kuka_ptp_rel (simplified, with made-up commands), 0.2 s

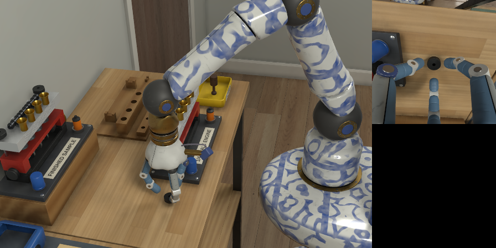R joints -28 17 6 107 -3 56 -29, 413 233 39, 0 -1 -100, 42 91 0, 40, tips 0 -28 146, 24 14 146, -24 14 146. Torso joints 429. Base. Camera 105 1057 872, 24 -77 -60, -96 -26 -5

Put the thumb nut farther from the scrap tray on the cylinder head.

PTP_REL {A1 -0.04, A2 1.04, A3 -0.01, A4 0.89, A5 -0.20, A6 -1.91, A7 0.19}
